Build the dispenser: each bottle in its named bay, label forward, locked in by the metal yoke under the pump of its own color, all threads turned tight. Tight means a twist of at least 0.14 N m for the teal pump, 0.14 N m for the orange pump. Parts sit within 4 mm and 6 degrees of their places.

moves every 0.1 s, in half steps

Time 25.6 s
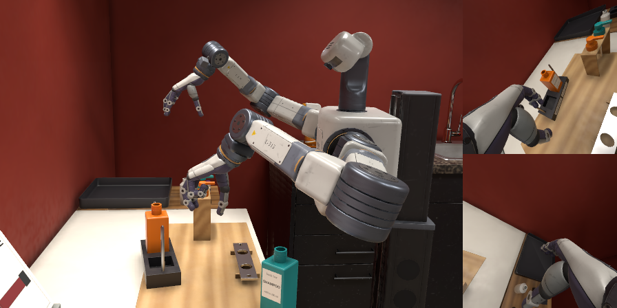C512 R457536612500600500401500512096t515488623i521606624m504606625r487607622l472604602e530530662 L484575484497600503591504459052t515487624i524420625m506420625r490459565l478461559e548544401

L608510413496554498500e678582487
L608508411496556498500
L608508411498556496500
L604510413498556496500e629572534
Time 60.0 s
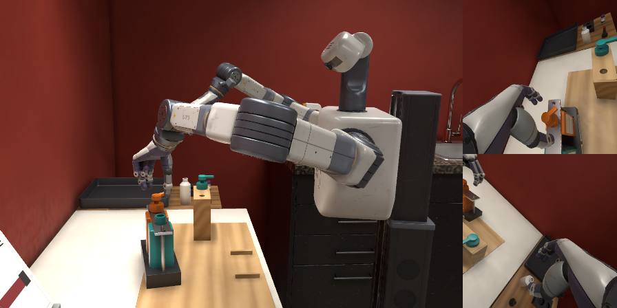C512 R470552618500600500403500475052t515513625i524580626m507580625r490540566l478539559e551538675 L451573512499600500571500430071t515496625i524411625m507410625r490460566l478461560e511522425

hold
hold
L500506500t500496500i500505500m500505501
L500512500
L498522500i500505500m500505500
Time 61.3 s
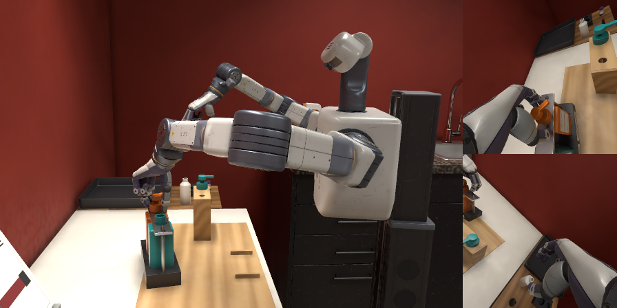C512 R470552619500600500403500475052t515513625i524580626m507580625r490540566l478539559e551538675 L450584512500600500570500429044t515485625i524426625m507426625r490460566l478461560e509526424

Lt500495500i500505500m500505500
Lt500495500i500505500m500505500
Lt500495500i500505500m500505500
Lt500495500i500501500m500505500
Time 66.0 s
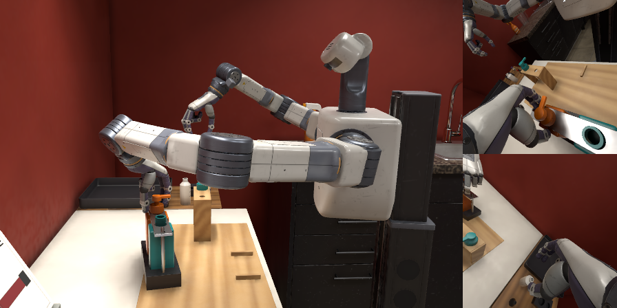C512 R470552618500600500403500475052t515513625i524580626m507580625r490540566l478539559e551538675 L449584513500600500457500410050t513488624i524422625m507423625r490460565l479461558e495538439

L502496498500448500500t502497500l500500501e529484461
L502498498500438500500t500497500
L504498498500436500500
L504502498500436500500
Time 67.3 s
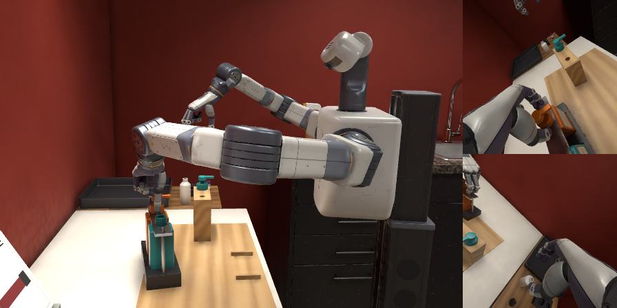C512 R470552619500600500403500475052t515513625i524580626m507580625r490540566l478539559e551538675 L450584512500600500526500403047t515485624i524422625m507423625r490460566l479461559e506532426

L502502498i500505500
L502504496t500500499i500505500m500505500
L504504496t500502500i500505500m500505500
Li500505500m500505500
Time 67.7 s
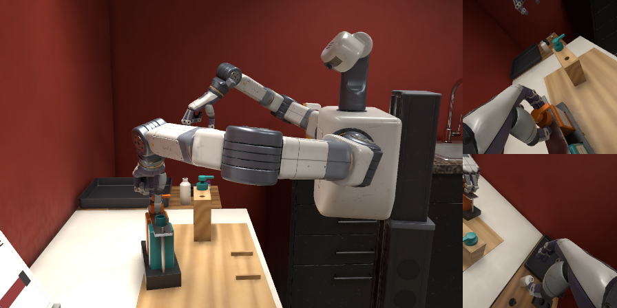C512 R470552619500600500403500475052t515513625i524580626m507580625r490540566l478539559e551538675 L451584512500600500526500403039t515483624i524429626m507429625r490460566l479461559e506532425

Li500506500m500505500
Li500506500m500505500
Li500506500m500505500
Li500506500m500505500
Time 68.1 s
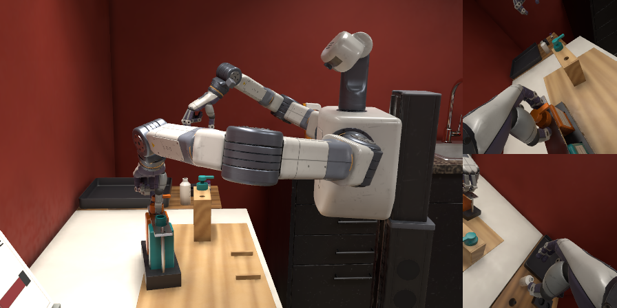C512 R470552619500600500403500475052t515513625i524580626m507580625r490540566l478539559e551538675 L451585512500600500526500403034t515484625i524436626m507435625r490460566l479461559e507532425

Li500506500m500505500
L500500498500502500500i500506500m500501500
L500500498502506500500t501489499i499503499m500503499
L500502498502514500500t502476495i498508496m499508496r500500497l500500498
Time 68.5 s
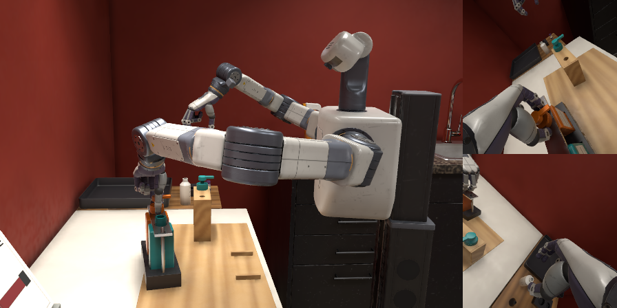C512 R470552619500600500403500475052t515513625i524580626m507580625r490540566l478539559e551538675 L451584512500600500524500403030t515484625i525440626m507438626r490460566l479461559e507533425

L500502500500524500500t502469492i497512494m499512494l501500497
L498500500500534500500t501477495i498511496m499510495r500500497
L498500502500538500500t501477495i498513496m500512495r500500497l501499497
L500500502500538500500t499476494i498514495m500512495r500500497e481506521
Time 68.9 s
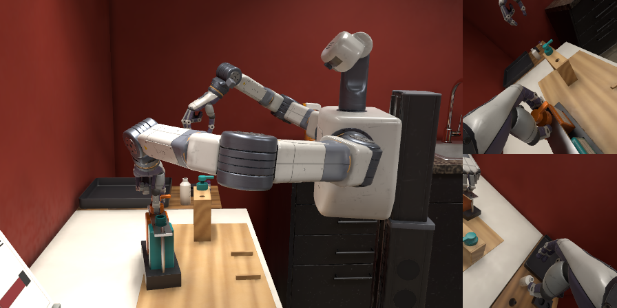C512 R470552619500600500403500475052t515513625i524580626m507580625r490540566l478539559e551538675 L451585512500600501505501400027t518481624i524438625m506439625r490460562l479460556e504535427

L500500500500536500500t497472493i497516495m500513495l500500498
L500500500500530500500t496469491i496517494m499514494r500500497l500500498
L502500498500522500500t494468490i496518493l500500498
L502500498500514500500t492468490r500499497l500499498
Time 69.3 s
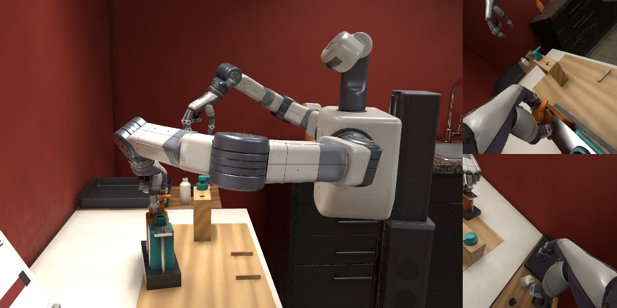C512 R470552619500600500403500475052t515513625i524580626m507580625r490540566l478539559e551538675 L451585512500600501486501401025t522480624i523438626m505440625r490460559l479460553e501536431

Lt491469490i498519492l500499498
Lt490469490
Lt489469490r499499499l500499499
hold
Lt493478495i498513496m500510496
L500498500t497493499i499504499m500503499r501500500
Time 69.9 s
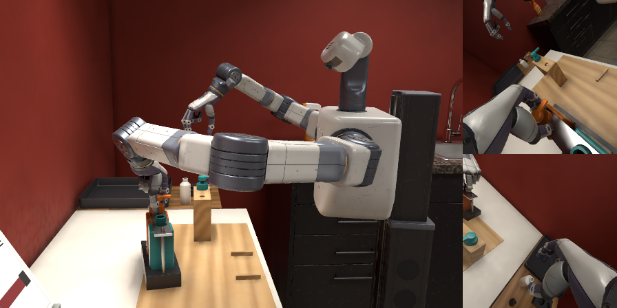C512 R470552619500600500403500475052t515513625i524580626m507580625r490540566l478539559e551538675 L451585512500600501484501401025t522480624i525438626m504440625r490458557l478458551e501536431

Lt500501500i500499500m500499500l500501500
L500496500t500503500i500497500m500496500
L500494500t499505500i500494500m500493500r500501501l500501501
L500486500t495514499i500485499m501481499r500502503l501502503
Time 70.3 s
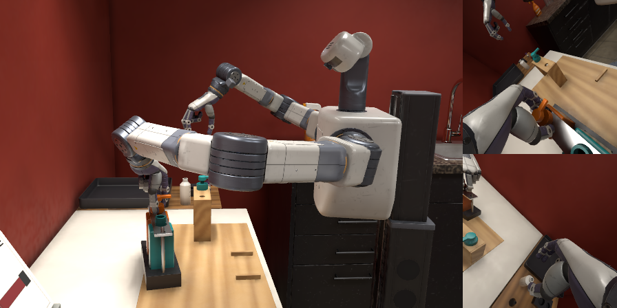C512 R470552619500600500403500475052t515513625i524580626m507580625r490540566l478539559e551538675 L451584512500600501483501401035t523484625i525433626m504434625r491459557l478459552e501536431

L500476500t494510500i499482499m501481500r499501506l501501505
L500452502500498500500t494503500i499488499m501487500r499500504
L504432508500494500500t496497500i499495500m501496500r500501503l500500502e504466504
L511424526500488500500t498496500r500500502l500500502e504456508
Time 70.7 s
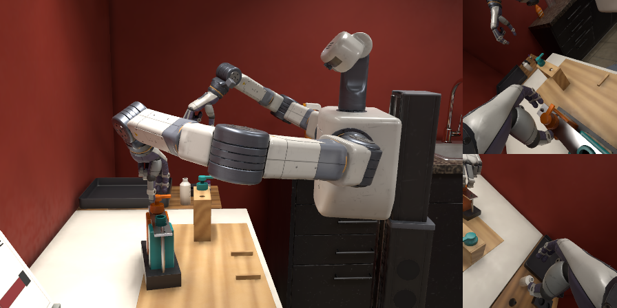C512 R470553619500600500403500475052t515513625i524580626m507580625r490540566l478539559e551538675 L451574512500600501485501401056t516490624i524418625m506419625r490460562l479461556e501533431

L521436547498484500500r500500502
L532460577498480500500r500500502l500500502
L541482599500478500500r500500502l500500502
L545500615500478500500r500500502e479466545
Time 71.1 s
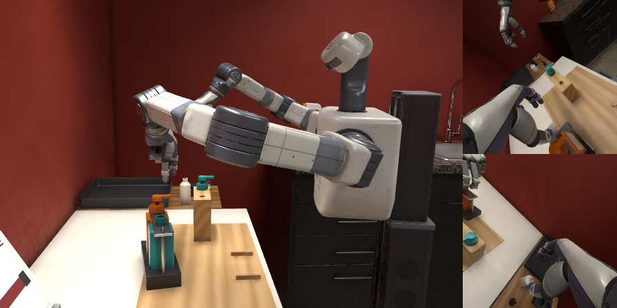C512 R470552619500600500403500475052t515513625i524580626m507580625r490540566l478539559e551538675 L456567525500600500497500400054t516488624i524418625m506419625r490460565l478461558e500526435

L549506623500478500500e478456557
L551510625500478500500
L553510625500478500500
L551510625500478500500e478450587
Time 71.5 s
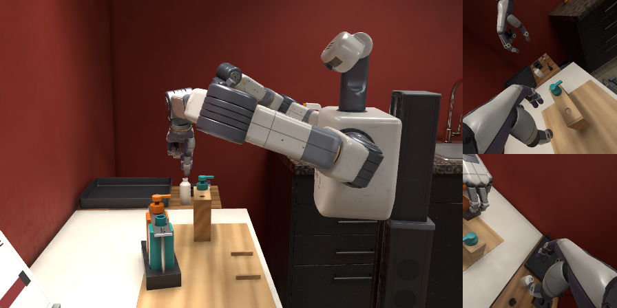C512 R470552619500600500403500475052t515513625i524580626m507580625r490540566l478539559e551538675 L466569548500600499511499401054t516488624i524418625m506419625r490460566l478461559e495518448

L547512617500478500500e487444592
L543522601502478500500e492448588
L534532577502478500500
L521542545502480500500
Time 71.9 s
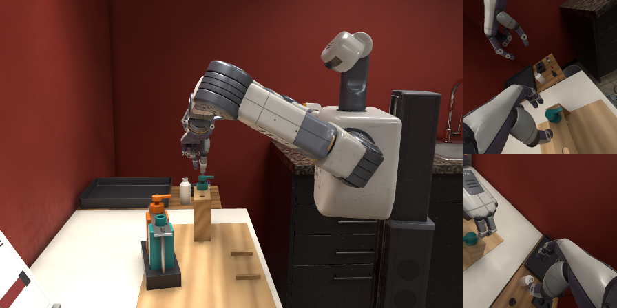C512 R470552619500600500403500475052t515513625i524580626m507580625r490540566l478539559e551538675 L475573569500600499527499404054t516488624i524418625m506419625r490460566l478461559e493508465

L509544524500482500500
L502538508500488500500
L500526502500492500500
hold
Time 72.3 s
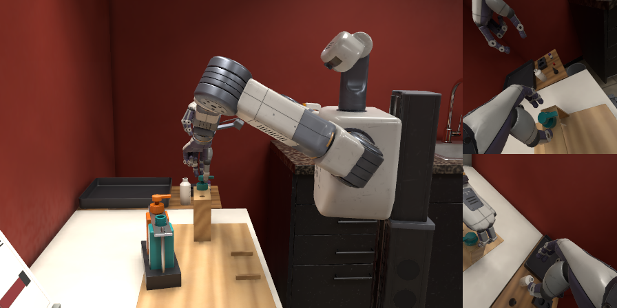C512 R470552619500600500403500475052t515513625i524580626m507580625r490540566l478539559e551538675 L476580571500600499534499406054t516488624i524418625m506419625r490460566l478461559e493506470

L500504500
L500500500
hold
Lt499499500i500501500m500501500
L500504498t499495500i500505500m500505500
L500510498
L500522496t500495500i500505500m500505500e500500504
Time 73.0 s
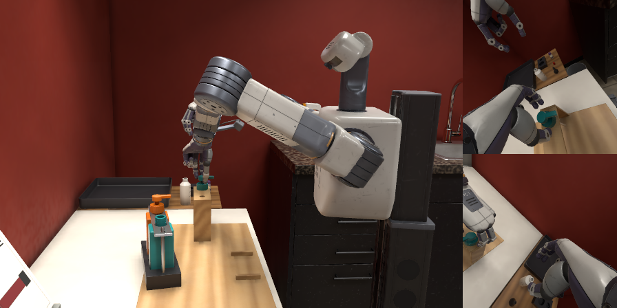C512 R470552619500600500403500475052t515513625i524580626m507580625r490540566l478539559e551538675 L475581571500600499534499406047t515485624i524422626m506423625r490460566l478461559e493507470

L500530496t500496500i500505500m500505500
L500530498500500502500t500496500i500505500m500505500
L500522500t500496500i500505500m500504500
L500512500t500496500i500505500m500504500
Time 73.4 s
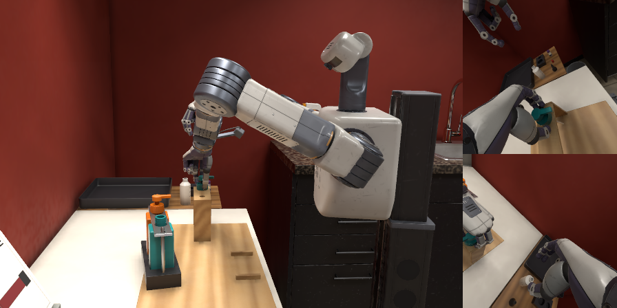C512 R470552619500600500403500475052t515513625i524580626m507580625r490540566l478539559e551538675 L476586570500600499534499406038t515481624i524427625m506428625r490460566l478461559e493507472

Lt500496500i500505500m500504500
Lt500496500i500505500m500504500
Lt500495500i500506500m500504500
L500500500t500500499i500501500m500505500
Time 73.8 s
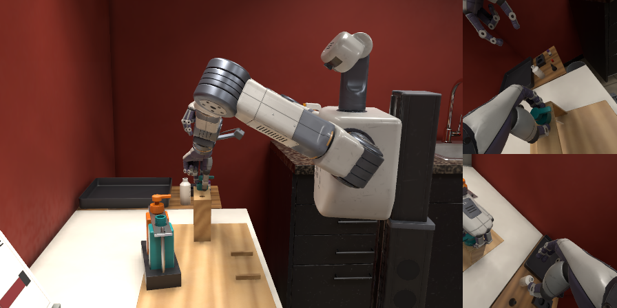C512 R470552619500600500403500475052t515513625i524580626m507580625r490540566l478539559e551538675 L476587570500600499534500406030t515478625i524433626m506432625r490460566l478461559e492507472

Lt500495499i500502499m500501499
L500492500t501489498i499505499m500503499r500499498l501500498
L500478500t501485497i499506498m500503498r500500497
L500448500t501489498i499505499l501500497
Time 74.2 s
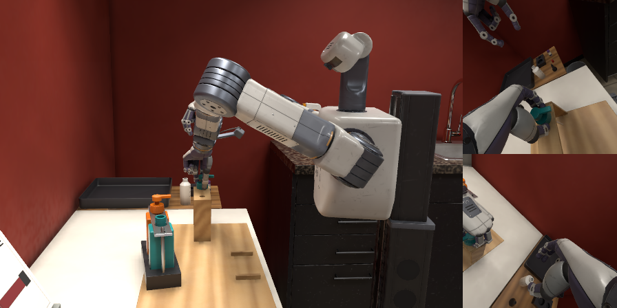C512 R470552619500600500403500475052t515513625i524580626m507580625r490540566l478539559e551538675 L475585570500600499534500406028t515476624i524433626m506433625r490460564l479461558e493507471

L500418500500498500500t501489498i499507498m500505498r500500497e518476484
L500388500r500500497l500500498e523466481
L500366500500496500500r500500497l500500498e530460483
L500360496500496500500t501488498r500500497l500500498e530462483
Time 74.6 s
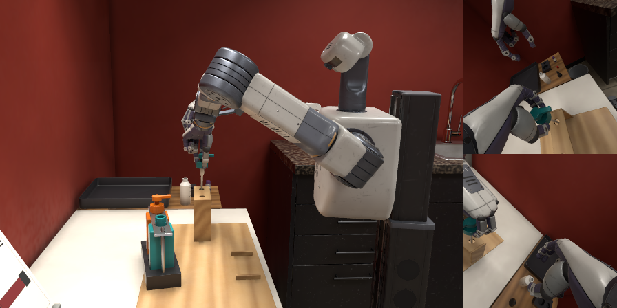C512 R470552619500600500403500475052t515513625i524580626m507580625r490540566l478539559e551538675 L475569570499600499535500406028t515476624i524433625m506433625r490460561l479461556e497501468

L498368486500494498500l500499498e529466481
L491392462500494498500t501488497r500499497l500499498e527476465
L484422432500494500500i499507498m500506498l500499498e524490443
L475454399500494500500t501487497l500499498e526508417
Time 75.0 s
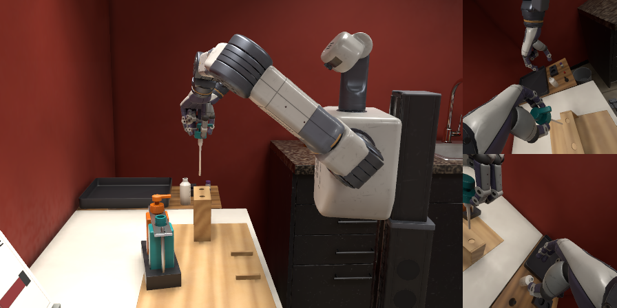C512 R470552619500600500403500475052t515513625i524580626m507580625r490540566l478539559e551538675 L474544564500600500539500408028t515476624i524433625m506433625r491459558l479459553e502496461

L471480375500494500500i499508498r499499499e527526397
L466494361500494498500l500499499e533538391
L466500357500494498500t501486497r499499499e537544393
L464500357500494500500t502485496m500506498r500499499e541546399
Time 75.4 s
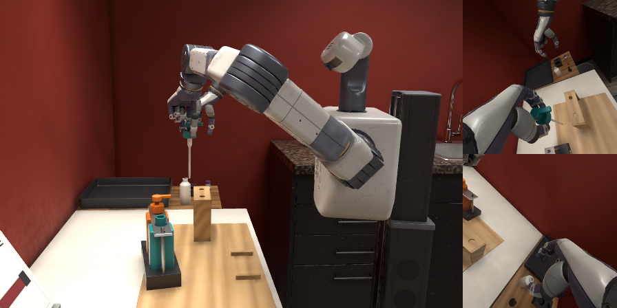C512 R470552618500600500403500475052t515513625i524580626m507580625r490540566l478539559e551538675 L468541539500600500543500410028t515476624i524433625m506433625r490458557l478458551e508503441

L466500357498494500500r500498499e544548409
L466500357498494500500t502485497e546548419
L466500355498494498500i498509498m500507498e546550427
L468504365500494500500e544546437
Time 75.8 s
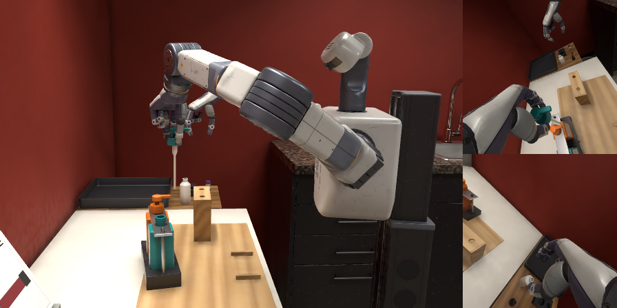C512 R470552619500600500403500475052t515513625i524580626m507580625r490540566l478539559e551538675 L462541515500600500546500411028t515476624i524433625m506433625r490457556l478458551e517512424

L471512381500494500500e539542449
L477522409e529534463
L484530438498496500500
L491532470498496500500
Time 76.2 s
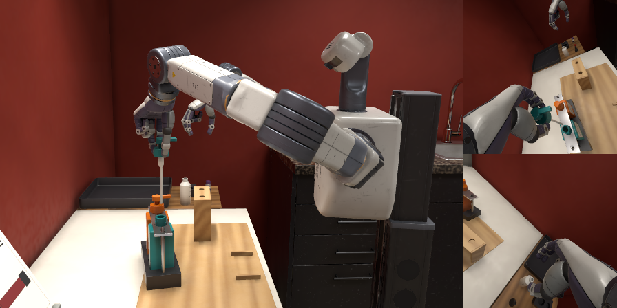C512 R470552618500600500403500475052t515513625i524580626m507580625r490540566l478539559e551538675 L457545492500600501549500413028t515476625i524433626m506433625r490457556l478458551e523519416

L498528488
L500516498
hold
L500502502
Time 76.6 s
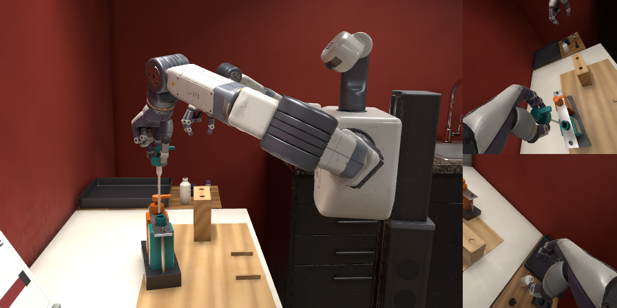C512 R470552619500600500403500475052t515513625i524580626m507580625r490540566l478539559e551538675 L456549490500600500551500414028t515476625i524433626m506433625r490457556l478458551e524521415

hold
hold
L500506500500498498500
L500514500
L500538500500498498500
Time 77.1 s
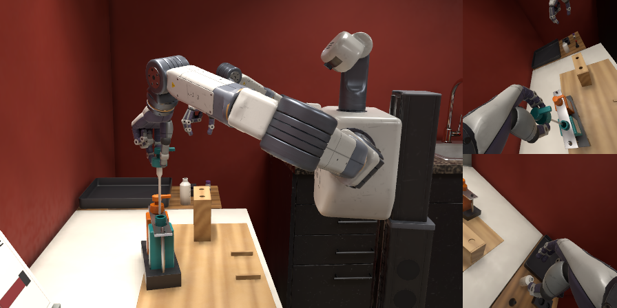C512 R470552619500600500403500475052t515513625i524580626m507580625r490540566l478539559e551538675 L456550491501600500551500414028t515476625i524433626m506433625r490457556l478458551e524522415

L500560502498500498500
L500582502496500496500
L500590502496500496500e498518496
L498590502494498496500
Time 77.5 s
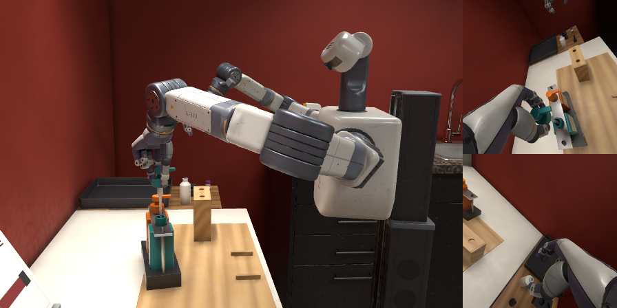C512 R470552619500600500403500475052t515513625i524580626m507580625r490540566l478539559e551538675 L456564491503600498551497414028t515476625i524433626m506433625r490457556l478458551e523526414

L498580504492500496500
L496566506490500494500
L498552506492500494500
L498534504494500496500
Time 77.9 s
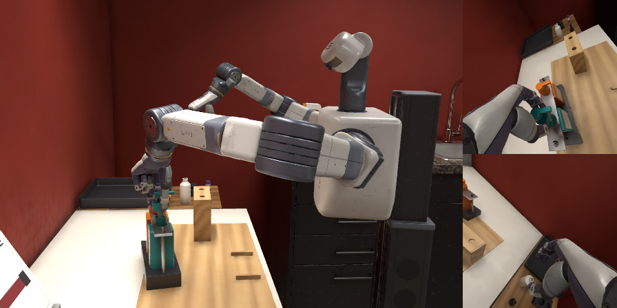C512 R470552619500600500403500475052t515513625i524580626m507580625r490540566l478539559e551538675 L456576491506600493551491415028t515476625i524433626m506433625r490457556l478458551e520527415

L500522500
L502512496
L504506494t500485496i499508498m500506498
L504502494502500502500
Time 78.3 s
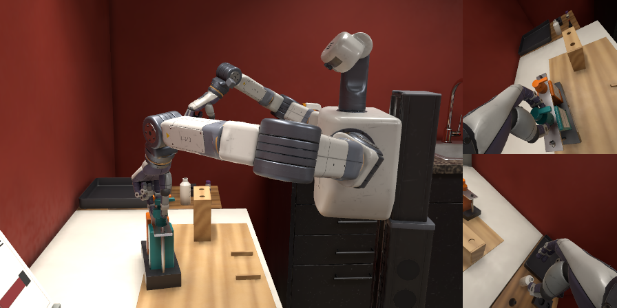C512 R470552619500600500403500475052t515513625i524580626m507580625r490540566l478539559e551538675 L456581491507599491551489415028t515476624i524433626m506433625r490457556l478458551e520528415

L504502494
L502504496506500504500
L502506498508500506500
L500508498512500508500
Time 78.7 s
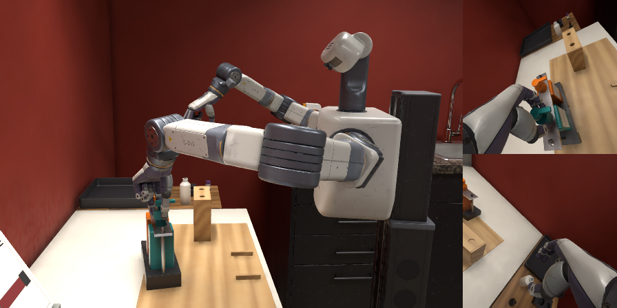C512 R470552619500600500403500475052t515513625i524580626m507580625r490540566l478539559e551538675 L456581490505600493551492415028t514476624i524433626m506433625r490457556l478458551e522530413

L500506498512500508500
L500504498
L500504500
hold
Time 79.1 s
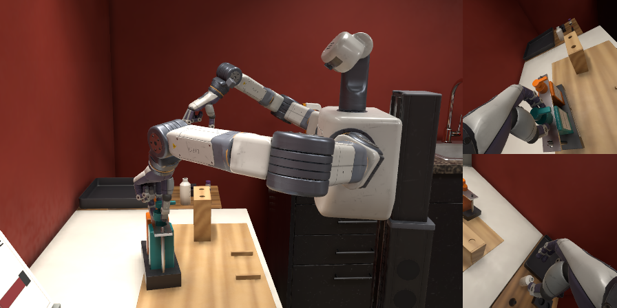C512 R470552619500600500403500475052t515513625i524580626m507580625r490540566l478539559e551538675 L456582491501600500552499414028t514476624i524433626m506433625r490457556l478458551e524532411

Lt502485497
hold
L500502500t501492499i500504499m500503499
Lt500500499i500501500m500501500
L500500500t500502500i500498500m500498500
Lt500504500i500495500m500496500
L500494500t500509500i500487500m500488500r500501502l500501501
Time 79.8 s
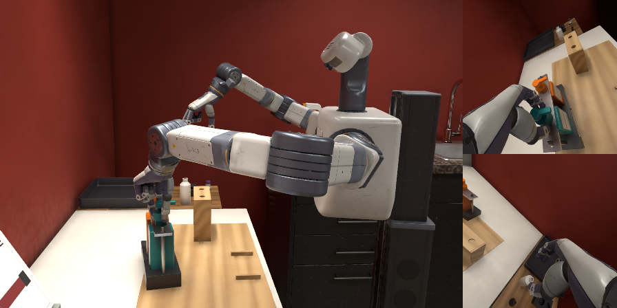C512 R470552619500600500403500475052t515513625i524580626m507580625r490540566l478539559e551538675 L456582491501600500552499414034t514480624i524430626m506430625r490457556l478458551e524532411

L500486498500500502500t501520500i499477500m500477500r500504504l500500503
L498476498t501516500i499482500m500482500r500501505l500501504e502486502
L494472498t501509500r500501503l501503504
L484476498498498500500r500499505l501502505
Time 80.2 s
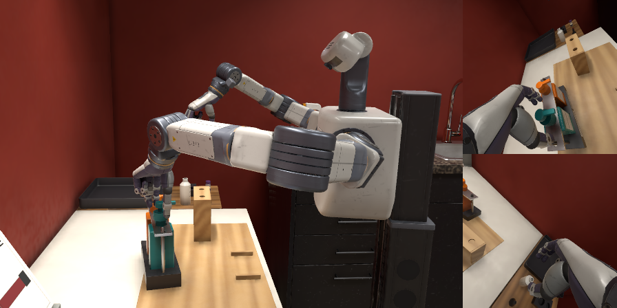C512 R470552619500600500403500475052t515513625i524580626m507580625r490540566l478539559e551538675 L456578490500600500552500414071t515496624i523410626m506411625r490459561l478461556e525530411

L474484499
L462492505500498500500
L454498511500496500500r500500502l500500502
L451502525500494500500
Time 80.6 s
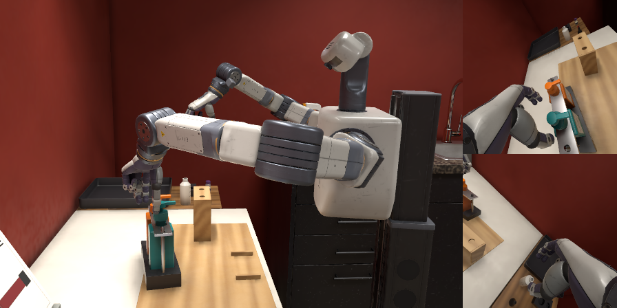C512 R470552619500600500403500475052t515513625i524580626m507580625r490540566l478539559e551538675 L448576491501600499554499416071t515496624i523410626m506410625r490459565l478461559e520529415

L455500541500494500500r500501501
L472500557500494502500r500501501
L494500566500494502500e469474535
L522500559500492502500
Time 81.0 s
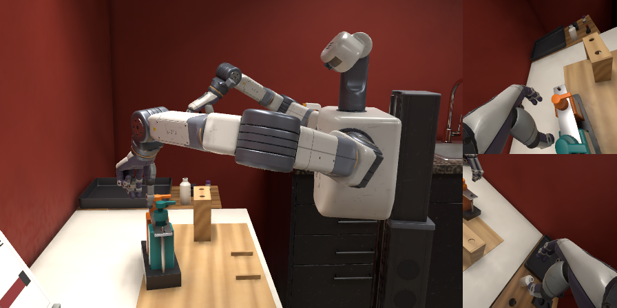C512 R470553619500600500403500475052t515513625i524580626m507580625r490540566l478539559e551538675 L444576502500600499557499418071t515496624i523410626m506410625r490460566l478461560e513526422

L547500543500492500500
L560500512500492500500
L561500478500492500500
L543500451500492500500
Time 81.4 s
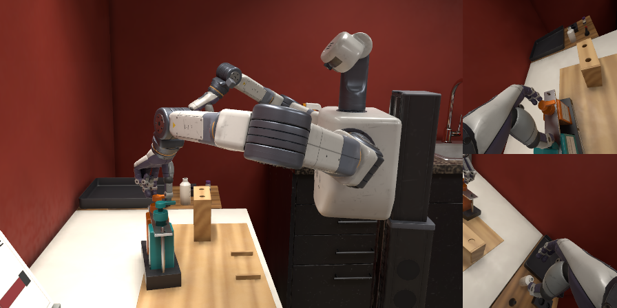C512 R470552619500600500403500475052t515513625i524580626m507580625r490540566l478539559e551538675 L455576503500600499561499421071t515496624i523408626m506410625r490460566l478461560e516524419

L514502434500492500500
L482502432500492498500i500507500e529514475
L452502441500492498500t499502500i498515502
L435504470500492500500i499514501
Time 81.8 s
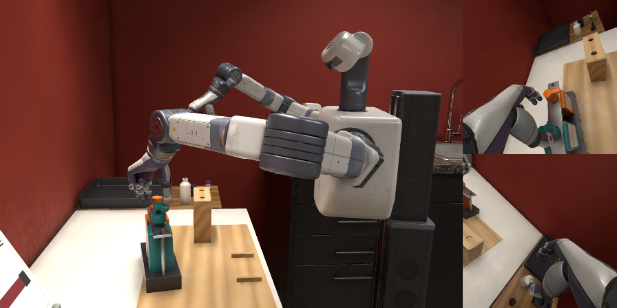C512 R470552619500600500403500475052t515513625i524580626m507580625r490540566l478539559e551538675 L451576493501600499566499425072t521498625i524411625m506410625r490460566l478461560e522526414

L430504508500492500500t495501499i500504500
L443504544500492502500t492497500i500499500
L468504567500492500500t493492500i500496500e455474545
L504502570500494502500t499490500e473472533
